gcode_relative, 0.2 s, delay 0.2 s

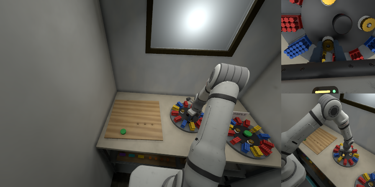R 565 -193 58, 0 0 -100, 59 -81 0, 24. Base. Camera 6 159 807, 73 7 -67, 10 -99 0

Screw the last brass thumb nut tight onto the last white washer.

G91 G1 X0.3 Y-0.1 Z-0.3 A0.0 B0.0 C-25.4 S18.5
